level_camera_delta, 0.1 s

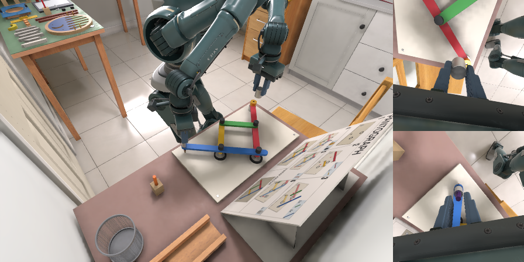R -44 545 462, 0 100 -1, -19 1 98, 20. L 232 496 646, 0 100 0, -64 0 77, 26. Base. Camera 634, 0 75 67, 100 0 0

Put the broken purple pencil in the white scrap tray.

R500511501500504500487 L500500500500500500474 B500500500
